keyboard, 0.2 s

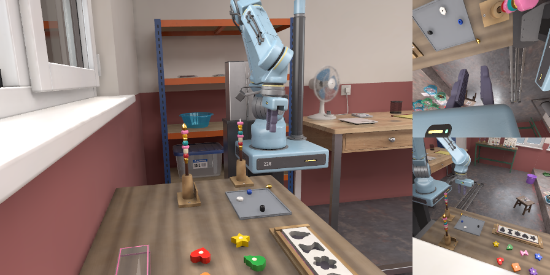R 181 142 866, -8 100 0, -9 -1 100, 24. Camera 330, -1 19 98, 100 4 0

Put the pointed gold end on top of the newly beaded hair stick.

> a8 f38 s8 i2 q10 l7
